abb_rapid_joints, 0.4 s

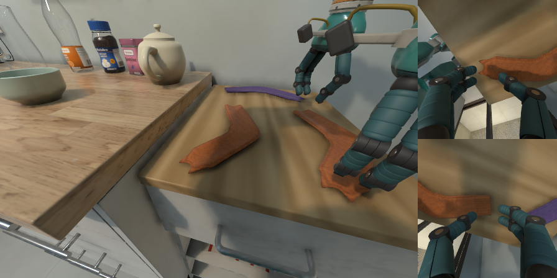R joints 80 66 -64 89 88 -89 35, 522 -286 240, 0 0 -100, 100 10 0, 37, tips 0 -28 145, 12 27 147, -12 27 147. L joints 107 2 -78 83 -89 84 53, 302 -196 234, -1 0 -100, 66 -75 -1, 37, tips 0 28 145, 12 -27 146, -12 -27 146. Torso joints 467. Base. Camera 194 -6 351, 80 -6 -59, -7 -100 0
T_ROB_R: MoveAbsJ [80.2,65.5,-63.5,89.3,88.3,-88.5,35.3], vmax, fine, tool0;
T_ROB_R: g_MoveTo 37.4;
T_ROB_R: Set_thumb [0.0,-27.7,145.4];
T_ROB_R: Set_index [11.5,26.9,146.5];
T_ROB_R: Set_middle [-11.5,26.9,146.5];
T_ROB_L: MoveAbsJ [107.0,2.1,-78.2,82.7,-89.4,84.3,53.3], vmax, fine, tool0;
T_ROB_L: g_MoveTo 37.4;
T_ROB_L: Set_thumb [0.0,27.8,145.4];
T_ROB_L: Set_index [11.5,-26.6,146.3];
T_ROB_L: Set_middle [-11.5,-26.6,146.3];
Set_torso [466.7];
Set_base [0.0,0.0,0.0];

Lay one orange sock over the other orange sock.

T_ROB_R: MoveAbsJ [76.7,64.0,-64.5,88.9,85.5,-84.9,35.9], vmax, fine, tool0;
T_ROB_R: g_MoveTo 37.7;
T_ROB_R: Set_thumb [0.0,-27.6,146.1];
T_ROB_R: Set_index [11.5,27.5,147.0];
T_ROB_R: Set_middle [-11.5,27.5,147.0];
T_ROB_L: MoveAbsJ [103.8,0.9,-81.7,82.0,-92.3,81.3,53.0], vmax, fine, tool0;
T_ROB_L: Set_thumb [0.0,27.7,144.9];
T_ROB_L: Set_index [11.5,-27.3,146.2];
T_ROB_L: Set_middle [-11.5,-27.3,146.2];
Set_base [0.1,0.1,0.0];
